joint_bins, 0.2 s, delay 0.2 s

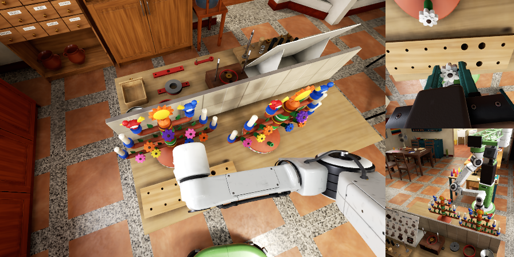R joints 45 44 -124 129 37 -99 76, 583 183 134, -2 -1 -100, 31 -95 0, 34. Torso joints 598. Base. Head -6 65. Camera 502 189 717, 42 -4 -91, -10 -99 0

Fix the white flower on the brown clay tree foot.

150 144 123 134 134 138 106 76 128 128 128 128 128 128
